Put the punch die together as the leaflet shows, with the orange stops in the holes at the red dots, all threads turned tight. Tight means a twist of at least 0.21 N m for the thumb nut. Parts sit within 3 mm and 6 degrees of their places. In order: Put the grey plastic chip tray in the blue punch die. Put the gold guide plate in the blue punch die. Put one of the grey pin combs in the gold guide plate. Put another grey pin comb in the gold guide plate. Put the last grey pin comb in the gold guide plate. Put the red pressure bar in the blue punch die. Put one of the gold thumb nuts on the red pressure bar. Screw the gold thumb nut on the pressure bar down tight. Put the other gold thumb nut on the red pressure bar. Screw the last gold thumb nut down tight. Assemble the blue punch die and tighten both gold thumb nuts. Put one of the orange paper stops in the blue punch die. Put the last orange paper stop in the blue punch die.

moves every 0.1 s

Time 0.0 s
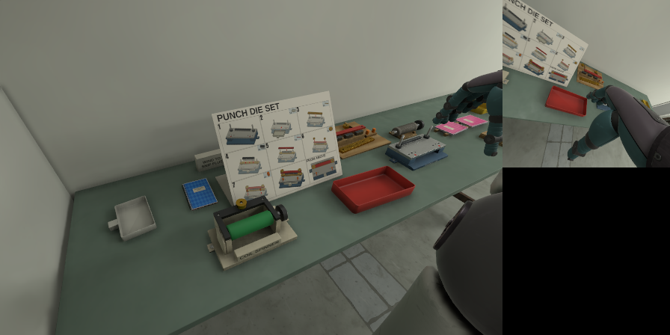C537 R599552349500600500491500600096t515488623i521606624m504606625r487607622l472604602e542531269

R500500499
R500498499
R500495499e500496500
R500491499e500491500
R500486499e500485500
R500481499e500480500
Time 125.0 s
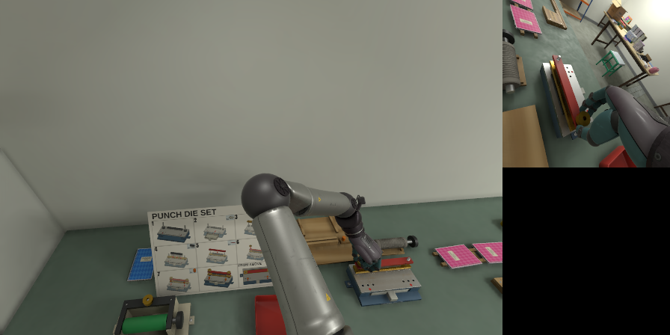C537 R593682360500600500577500436025t516526624i525567626m505564625r490543556l478542550e507583337

R499500501500444501500t500493500i499507500m500508500r500499502l500499501
R500500501500434500500t500496500i499506499m501508499r500500504l501498505
R500499501500431500500m501507499r500499504l500499504
R501499500500430499500i499501500m501502500r500497504l501498504
R500499500501432500500i500499500r500497504l501499504
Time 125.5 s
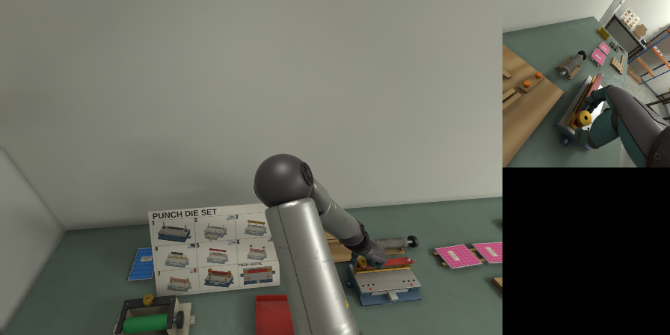C537 R593682361499600499596501528037t516521624i524573625m506573625r490541561l478540555e514565328

R499498500501435500500r500500503l501499504e587456473
R499497501502439500500i500499500m500499500r500501503l500500504
R498497501502443500500r500500502l500500502
R498497501502447500500r500500502
R499497501502449500500
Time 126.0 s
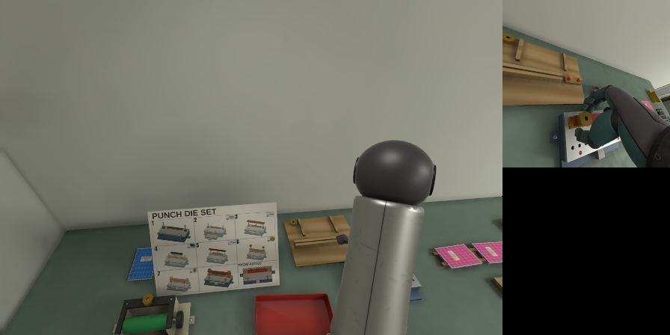C537 R593682361500600499541501591036t516521624i524572625m507572625r490541565l478539559e550551316

R500497501502450500500r500500501e557500475
R500497500501451501500e536507491
R499499499501448501500
R498500498500441501500
R499500497500436501500
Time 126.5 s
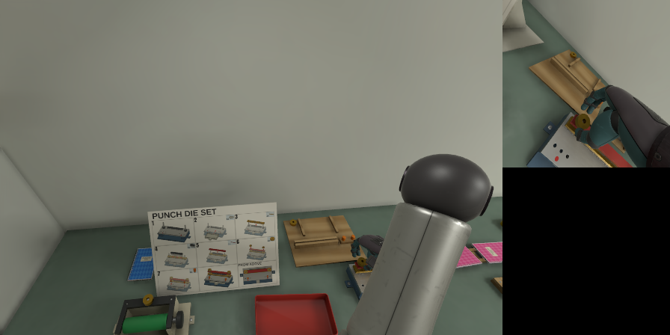C537 R593682362500600501462500593036t516521624i524572625m507572625r490541566l478539559e567554312

R500500496499432500500t499501500
R501500495499431500500
R500499496499431500500
R500499496499431501500t500504500i500495500m500495500
R500499497500431501500
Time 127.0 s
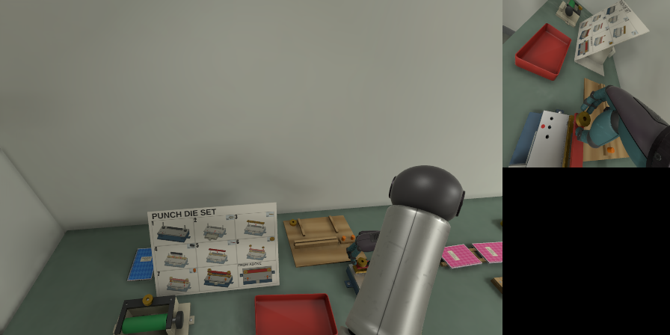C537 R593682361500600500401500514031t515523624i524570625m507570625r490541566l478539559e571567322

R500499498500442501500t500504500i500495500m500495500
R500499499500464500500t500504500i500495500m500495500
R500499499499484500500i500495500m500495500
Rt500503500i500499500m499500500
Rt500505499i499497499m500497499
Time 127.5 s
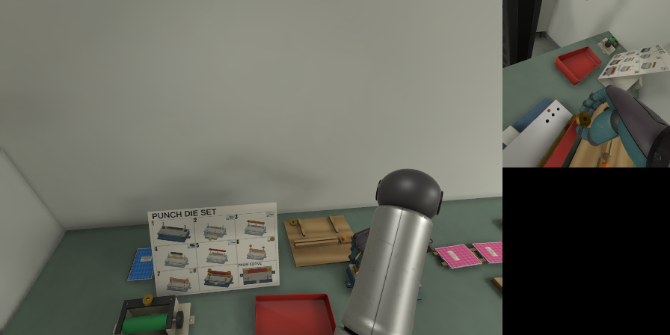C537 R593682361500600500404500472024t515527624i524566626m506566626r490541566l478539559e570573327

Rt501513497i499494498m500494497r500500497l501501498
R499499499500511500500t502519494i498490497m500490496
R499499499501533500500r500500497l501500497
R499498499501553500500t502519494i499489497m499489496r500500497l501500498
R498498500501564500500l500500498
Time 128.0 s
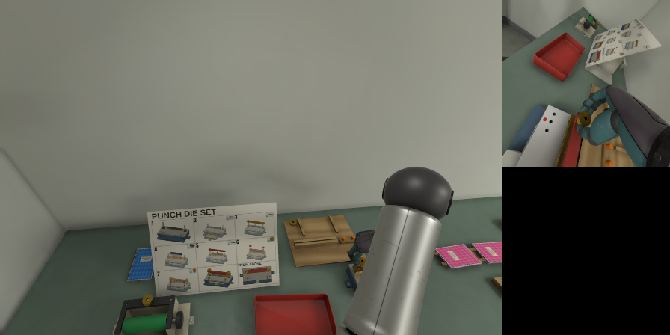C537 R593682361500600500401500514021t515528624i524564625m506565625r490541562l479540556e571570325

R498498500500568500500r500500497l500500498
R498498500500569500500i498491497r500500497l500500498
R498498500500569500500
R498498500501568500500m501492497r500501497l500501498e484471478
R499498501501565500500
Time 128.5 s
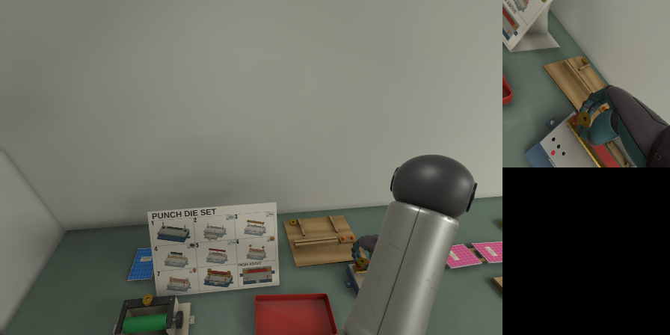C537 R593682361500600500463500593021t515527624i524563625m506563625r490541558l479540553e566557316

R499498500501560500500e485478482
R498498500500555500500m500493497r500501499l500501498e475484493
R498498499500551500500
R497499500499549500500e447497517
R498499500499549499500m500491497r499501499
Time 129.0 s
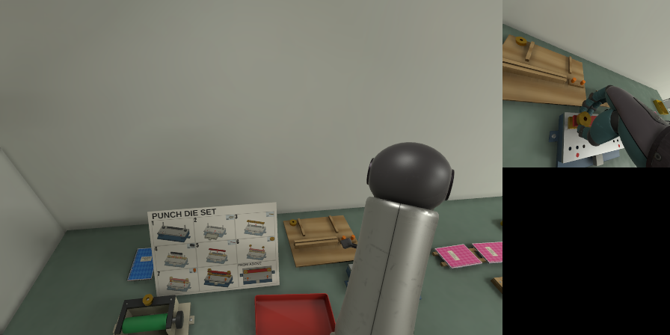C537 R593682361499600500544501590021t514528624i524563625m506565625r490542557l478541551e554551314

R498499500499552499500
R498499500500555499500
R498499500500559499500
R498499500500563499500
R498499501500566499500e421555524
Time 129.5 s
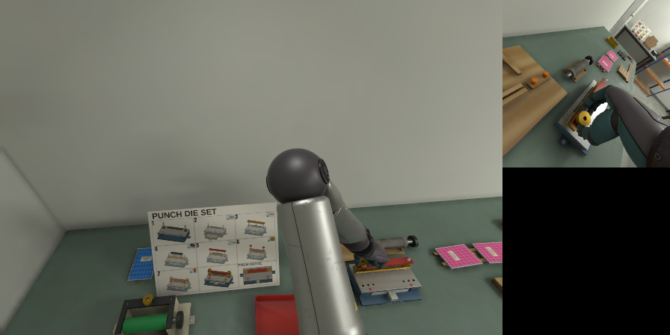C537 R593682360499600500598501521021t515529624i525564625m507565625r490543556l478541551e519561326

R498499501500568499500
R498499502499568499500
R498499501499568499500t502517495e495549526
R498499501499552500500t501508498i499495499m500495498
Rt500499500i500499500m500499500
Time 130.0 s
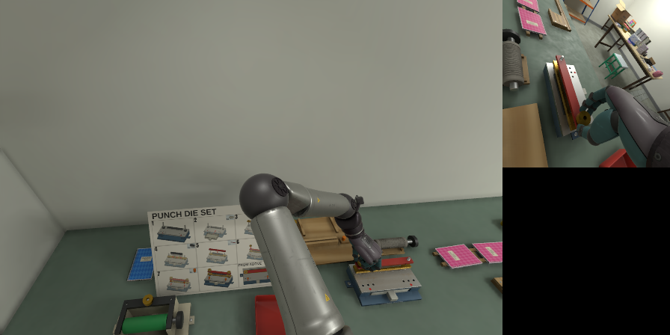C537 R593682361500600500574500433021t515529624i525565626m507566626r490543556l478541551e506583336

R499499501499494500500t500497500i500502500m500502500
R499499500500463500500t500495500i500504500m500504500
R499499500500442500500t500494500i499506499m500506499r500499502l500499501
R500499500500432500500i499505499m500505499r500499504l500499503
R501499500500430500500i499503500m500503500r501497505l501497504
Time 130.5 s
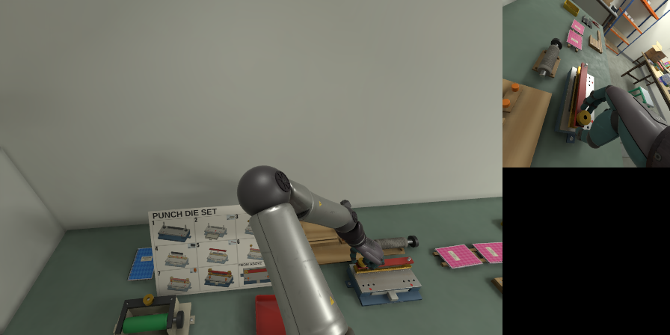C537 R593682361499600500599501489035t515522624i524572625m507572625r490541559l478540553e506574331

R501500500500430500500r500499506l501499506
R500499500500433499500m500499500r500500504l501500504
R499499501501437499500r500500504l501500503e588457474
R498498502502441500500r500500502l500500502e591467470
R498497502502445500500r500500502
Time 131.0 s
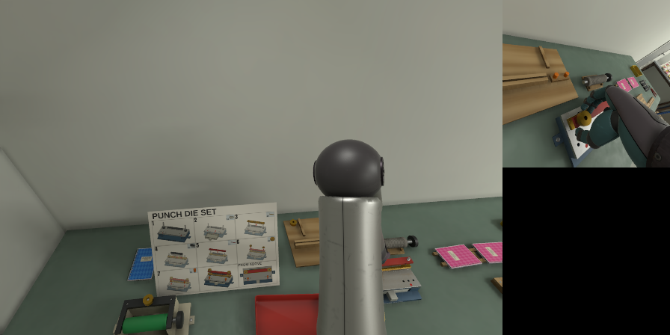C537 R593683361500600498567501574035t515522624i524572625m507572625r490540565l479539558e536554321

R498496501502448500500l500500501
R498496501502450500500r500500501e572493466
R499497501502451500500e561500472
R500498501501452500500e539506487
R499498500501450501500e523512502
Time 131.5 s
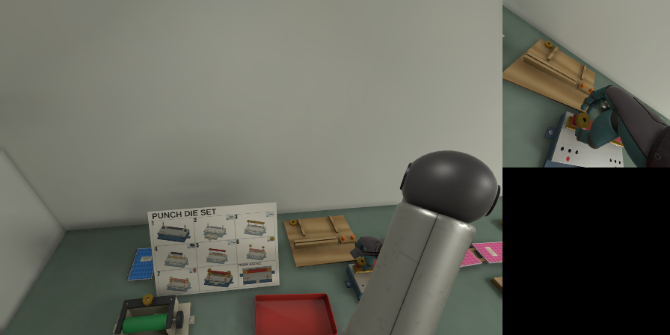C537 R593682362501600500500500600035t515522624i524572625m507572625r490540566l478539559e564551310

R498499499500443501500
R498500497499437501500
R500500496499432500500
R500500496499431501500t499501500
R500500496500430501500
